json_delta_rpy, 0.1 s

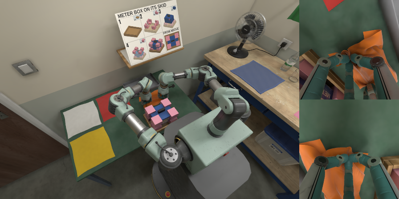R 529 -90 17, -1 1 -100, -80 61 1, 0, tips 0 -10 144, 7 3 143, -2 -1 142. L 539 72 50, 6 1 -100, 100 -5 6, 2, tips 0 12 145, 6 -4 143, -7 -4 143. Base. Camera -51 368 993, 51 -29 -81, -50 -87 0

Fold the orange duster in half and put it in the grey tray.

{"right": {"position": {"x": 0.2, "y": 0.6, "z": 5.2}, "grip": 0.14}, "left": {"grip": 0.12}}
